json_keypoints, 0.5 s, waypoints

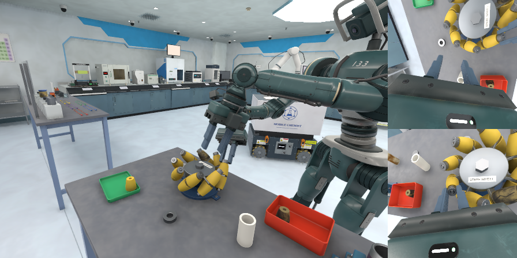R 611 146 115, 32 63 -71, 81 -57 -15, 20. L 681 256 216, 35 2 -94, -90 -29 -34, 45. Base. Camera 769 741 424, -6 -95 -31, -100 5 3
{"right": {"points": [573.1, 70.0, 200.2, 595.0, 157.2, 118.2, 627.6, 134.0, 112.3]}, "left": {"points": [639.2, 254.3, 328.4, 651.5, 246.8, 204.9, 709.9, 265.9, 226.8]}, "base": [0.0, 0.0, 0.000]}

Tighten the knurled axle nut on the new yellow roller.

{"right": {"points": [573.0, 69.9, 200.1, 589.3, 161.8, 119.7, 633.5, 129.5, 110.9]}, "left": {"points": [639.0, 254.3, 328.5, 651.4, 246.9, 205.0, 709.8, 266.0, 226.9]}}
